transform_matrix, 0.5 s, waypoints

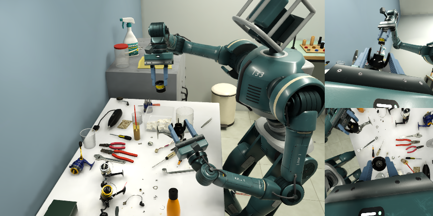R 452 -118 1104, 6 32 -94, 91 -41 -8, 37. L 426 71 1009, 22 -87 45, -98 -21 8, 56. Base. Camera 691 967 1609, -19 -85 -49, -97 23 -2
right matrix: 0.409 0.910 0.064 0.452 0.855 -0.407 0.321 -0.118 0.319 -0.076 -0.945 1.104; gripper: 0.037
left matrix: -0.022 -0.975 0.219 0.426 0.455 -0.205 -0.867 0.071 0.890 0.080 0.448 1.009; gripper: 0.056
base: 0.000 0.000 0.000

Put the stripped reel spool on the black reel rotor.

right matrix: 0.091 0.995 0.036 0.424 0.897 -0.098 0.431 0.013 0.432 -0.007 -0.902 1.093; gripper: 0.027
left matrix: -0.023 -0.976 0.219 0.426 0.456 -0.205 -0.866 0.071 0.890 0.080 0.449 1.009; gripper: 0.046
